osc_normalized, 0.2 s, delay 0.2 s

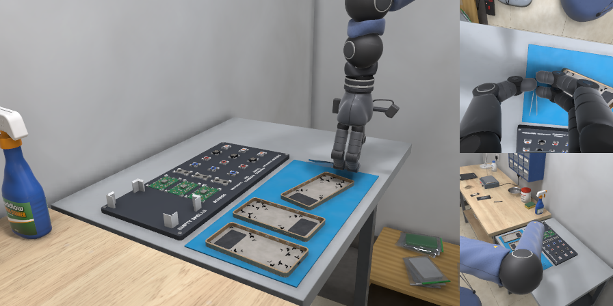R 647 -305 22, 4 1 -100, -25 97 0, 0, tips 0 -11 159, 15 8 160, -15 10 160. Base. Camera 231 508 407, 65 -67 -36, -73 -69 -4

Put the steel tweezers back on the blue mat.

[-0.002, 0.000, -0.022, 0.003, -0.005, 0.000, 1.00, 0.000, 0.000, 0.000, 0.000, 0.000, 0.000, 0.000, 0.000, 0.000, 0.000, 0.000, 0.000]
